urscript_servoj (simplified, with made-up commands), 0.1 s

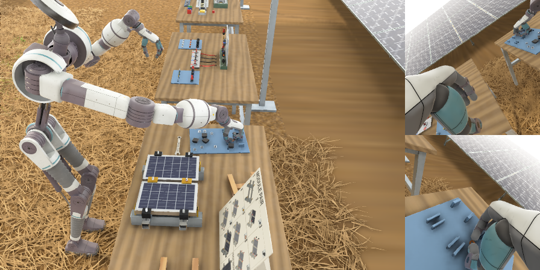R joints 98 15 -100 52 75 -37 22, 958 8 8, 1 0 -100, 90 43 1, 1, tips 24 42 133, 27 71 135, 8 55 87. L joints 3 56 49 133 69 -96 14, 444 524 291, 0 1 -100, -100 0 0, 40, tips 21 -28 153, 33 -89 155, 9 -88 155. Torso joints 505. Base. Camera 807 -1739 1232, -1 83 -56, 100 3 2
right: servoj([1.7085, 0.2553, -1.7523, 0.9146, 1.3042, -0.6380, 0.3900])
right: rq_move(254)
right: set_thumb([0.024, 0.042, 0.133])
right: set_index([0.027, 0.071, 0.135])
right: set_middle([0.008, 0.055, 0.087])
left: servoj([0.0598, 0.9753, 0.8513, 2.3156, 1.2045, -1.6822, 0.2497])
left: rq_move(169)
left: set_thumb([0.021, -0.028, 0.153])
left: set_index([0.033, -0.089, 0.155])
left: set_middle([0.009, -0.088, 0.155])
set_torso([0.505])
set_base([0.000, 0.000, 0.0000])

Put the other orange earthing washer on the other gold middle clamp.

right: servoj([1.7103, 0.2566, -1.7502, 0.9169, 1.3092, -0.6456, 0.3866])
right: rq_move(255)
right: set_thumb([0.025, 0.051, 0.129])
right: set_index([0.029, 0.062, 0.131])
right: set_middle([0.008, 0.055, 0.083])
left: servoj([0.0606, 0.9765, 0.8510, 2.3154, 1.2050, -1.6822, 0.2506])
left: rq_move(170)
set_base([0.000, 0.000, -0.0001])
